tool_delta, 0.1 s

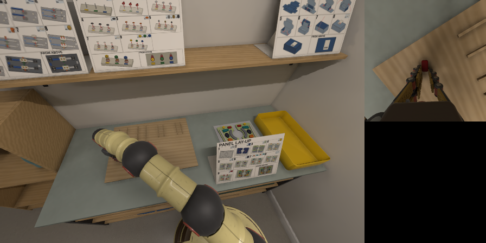R -429 869 386, 0 100 0, 30 0 95, 18. Base. Camera 903, 0 77 64, 100 -1 0

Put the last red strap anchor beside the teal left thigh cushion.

R500500495500500500490 B500500500
